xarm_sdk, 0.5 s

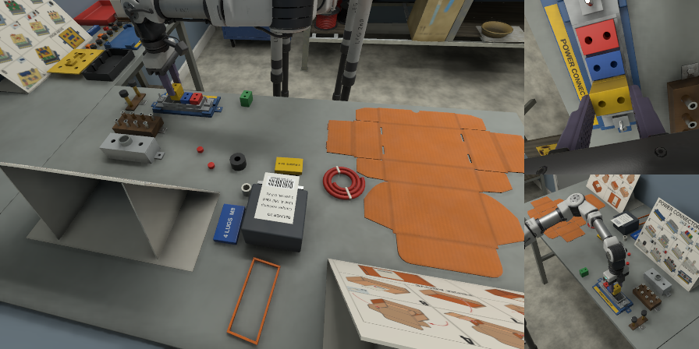R 537 -412 79, 0 0 -100, 100 -3 0, 39. Base. Camera 1146 6 524, -57 -16 -81, -18 98 -7
arm.set_servo_cartesian([536.7, -412.4, 78.7, -179.8, 0.1, 88.5])
arm.set_gripper_position(302)
base.move(0.0, 0.0, 0.0)

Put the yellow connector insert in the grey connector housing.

arm.set_servo_cartesian([536.9, -412.1, 65.9, -179.7, 0.1, 88.4])
arm.set_gripper_position(225)
base.move(-0.1, -0.2, 0.0)
